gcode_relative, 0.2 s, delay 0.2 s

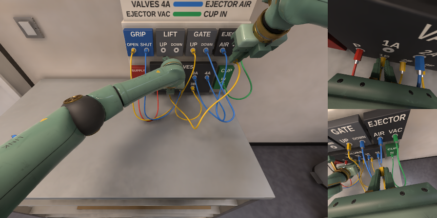R 609 -233 1084, 57 5 -82, 8 -100 0, 13. L 714 -27 879, 62 1 -79, 0 -100 -1, 12. Base. Head 0 46. Camera 184 0 1287, 69 0 -72, 0 -100 0

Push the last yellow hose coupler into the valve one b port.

T1 G91 G1 X0.0 Y0.0 Z0.0 A0.0 B0.0 C0.0 S0.0
T2 G91 G1 X-0.8 Y-0.1 Z0.1 A0.0 B0.2 C0.0 S27.8
